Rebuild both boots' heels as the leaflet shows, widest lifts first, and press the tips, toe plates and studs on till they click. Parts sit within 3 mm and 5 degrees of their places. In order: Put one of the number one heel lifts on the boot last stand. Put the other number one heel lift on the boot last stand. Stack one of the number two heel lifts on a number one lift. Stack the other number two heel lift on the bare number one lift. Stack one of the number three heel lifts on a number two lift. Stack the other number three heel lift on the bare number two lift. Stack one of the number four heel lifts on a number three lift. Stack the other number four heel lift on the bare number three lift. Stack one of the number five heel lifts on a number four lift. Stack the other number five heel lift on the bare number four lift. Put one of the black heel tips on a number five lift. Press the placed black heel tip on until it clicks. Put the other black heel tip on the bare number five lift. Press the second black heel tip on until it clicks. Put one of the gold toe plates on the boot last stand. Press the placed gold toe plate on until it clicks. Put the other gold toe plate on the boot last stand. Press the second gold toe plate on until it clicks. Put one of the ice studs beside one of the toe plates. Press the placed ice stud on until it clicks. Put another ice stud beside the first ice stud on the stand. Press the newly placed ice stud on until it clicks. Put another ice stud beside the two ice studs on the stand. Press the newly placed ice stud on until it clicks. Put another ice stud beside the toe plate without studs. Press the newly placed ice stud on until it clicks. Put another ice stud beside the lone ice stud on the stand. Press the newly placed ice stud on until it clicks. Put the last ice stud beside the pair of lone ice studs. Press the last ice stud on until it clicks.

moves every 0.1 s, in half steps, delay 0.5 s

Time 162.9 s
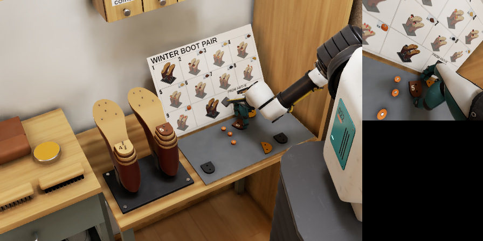C543 R543783555500600500480500598057t515511624i524583625m506583625r490541566l479539560e608683511

R500516497t500501500i500499500
R500514497t501505500i500497500m500498500r500500499l500500499
R498508496t500503500i500496500m500496500r500499500l500501500
Rt500504500i500498500m500498500r500500499l500500499
Rt500504500i500498500m500497500r500500498l500500498
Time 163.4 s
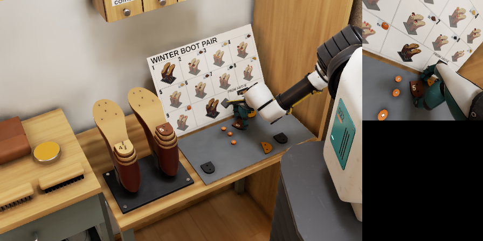C543 R543786555500600500479500598057t515511624i524583625m506583625r490541566l479539560e608687509

Rt501504500i500498500r500500497
Rr500500497l501500497
R500500500t501504500m500498500r500500497
R500502500
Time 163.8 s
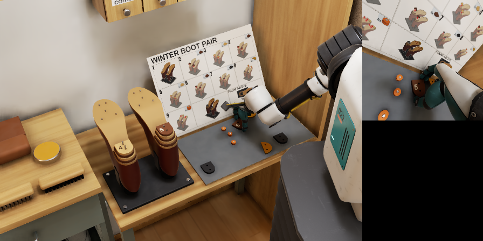C543 R543788555500600500479500598052t515514624i523580625m506581625r490540566l479539559e608689507

R500504500t501505500i500499500m500497500r500501498l500501499
R501502498
R501494498
R500486500i500498500
R498478499
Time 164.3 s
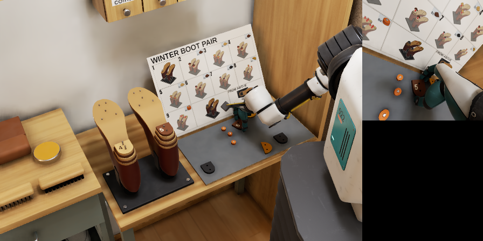C543 R543788555500600500479500598049t515515624i523578625m506580625r490540562l479539556e608689507

R498476496i500496500m500497500
R498480496
Rt500504500
hold
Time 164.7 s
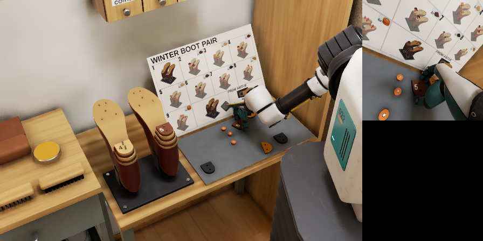C543 R543787555500600500479500598046t515517625i524578625m506578625r490541560l479540555e608688507

R498496499
hold
hold
R488478493500506500500
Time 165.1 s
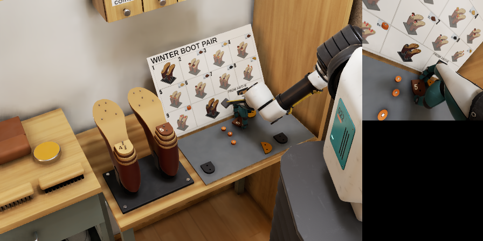C543 R543784555500600500480500598045t515516625i524577625m506577625r490541560l479540555e608685510

R474458487500514500500
R449434474500524500500
R429420461500528500500
R413408449500524500500
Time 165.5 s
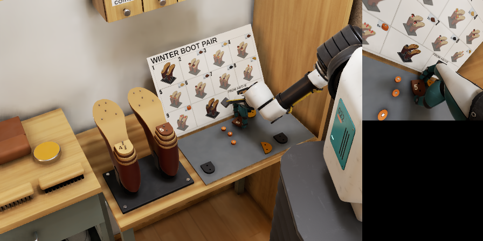C543 R543784555500600500480500598045t515516625i524577625m506577625r490541560l479540555e608684510

R408406442500516497500
R409406438
R409406435500498500500
R411410432500490500500
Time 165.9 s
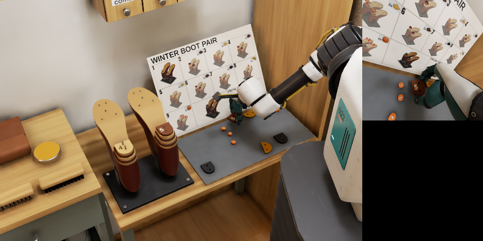C543 R535773551499600500494500600045t515516625i524577625m506577625r490541560l479540555e603678516

R411412426500484500500
R410418423500478500500
R410422420500476500500
R408428416500478500500
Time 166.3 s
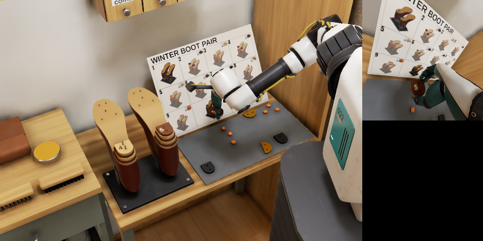C543 R519757540500600500501500600045t515516625i524577625m506577625r490541560l479540555e595677519

R405434411500482500500
R402442409500486500500
R400452407
R398464406500504500500
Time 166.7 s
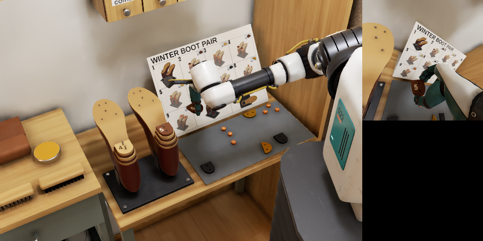C543 R501740526500600500489500599045t515516625i524577625m506577625r490541560l479540555e587690512

R398474406500516500500
R399486409500530500500
R402498414502538501500
R420510431502540501500
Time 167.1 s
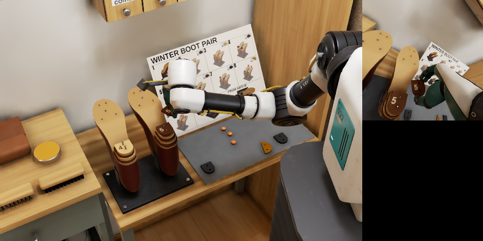C543 R483727509500600500477500597045t515516625i524577625m506577625r490541560l479540555e565711487

R443520449502538501500
R470528473500526500500
R489528488500512500500
R500520497
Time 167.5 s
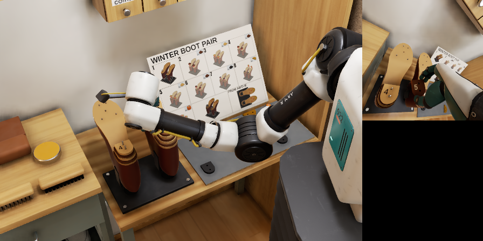C543 R459724488500600500495500600045t515516625i524577625m506577625r490541560l479540555e533708452

R502508497
hold
hold
R501496498
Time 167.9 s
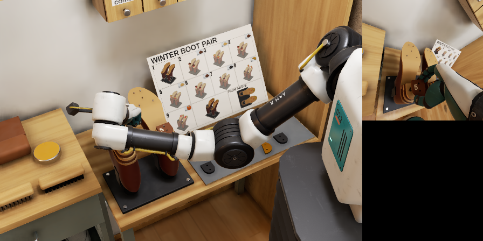C543 R451728481501600500513500599045t515516625i524577625m506577625r490541560l479540555e525702445

hold
hold
hold
hold
R506496499
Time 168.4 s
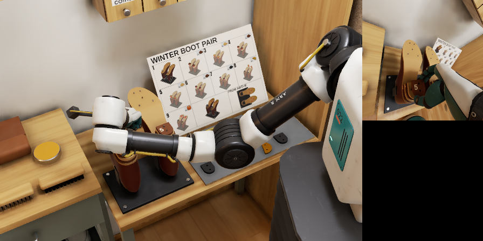C543 R451730481500600500514500599045t515516625i524577625m506577625r490541560l479540555e525702445

hold
hold
Rt500505499i499497500
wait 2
R502498497
R502502497500502500500
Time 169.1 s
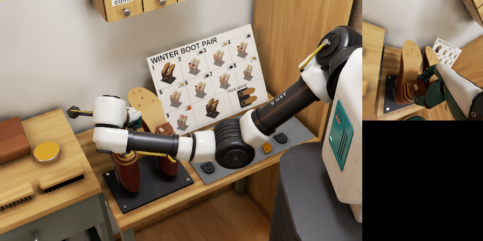C543 R451730482500600500514500599045t515516625i524577625m506577625r490541560l479540555e525702445

R502504497
R502504497
R501504498
R501506498
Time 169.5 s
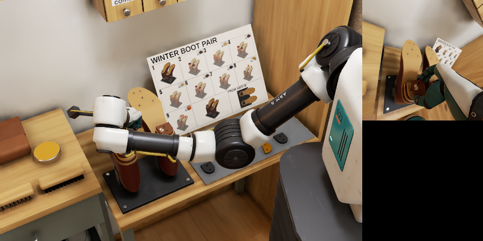C543 R451730482500600500514500599045t515517624i524577626m506577625r490541560l479540555e525702445

R503512500
R504516498
R504512498
hold
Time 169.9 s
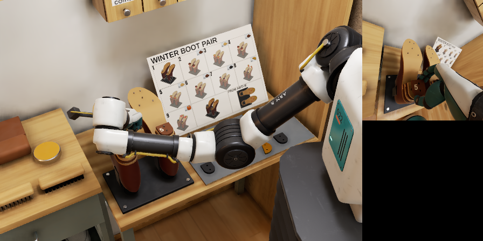C543 R451732481500600500515500599045t515517624i524577626m506577625r490541560l479540555e525702445

hold
hold
Rt500503500i500499500m500499500
Rt499500500i500499500m500500501
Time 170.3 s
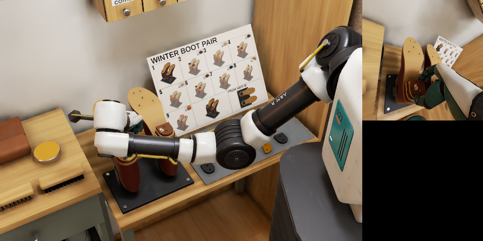C543 R451735481500600500515500599045t515516624i524577626m506577625r490541560l479540555e526703445

Rt500498500i500502500m500502500
Rt500496500i500505500m500505500
Rt500496500
hold
Rt500499500r500500502l500500502
Rr500499503l500499503
R501486498t501501500i500498500m500499500r500499505l500499504
R501470498r500499503
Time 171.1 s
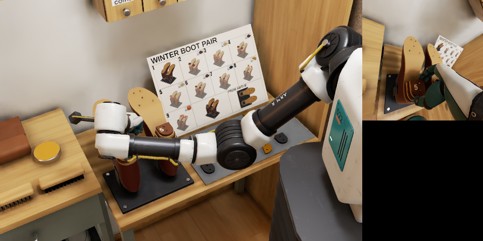C543 R452735481500600500515500599049t515514624i524579626m506578626r490541560l479540555e526703445

R512462502500496500500r500500502
R530464511500486500500t500501500r500500501
R557474522500476500500
R581480534502466501500
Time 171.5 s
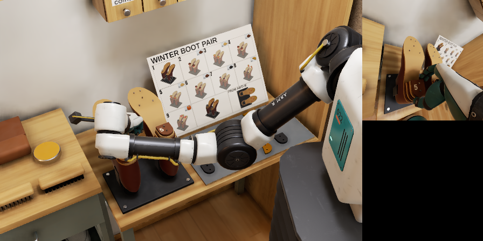C543 R452735482501600500515500599055t515512624i524582626m506581626r490540563l478540557e526703445

R603490541500462500500
R617494550500462500500
R624502550500466500500
R623512547500472500500
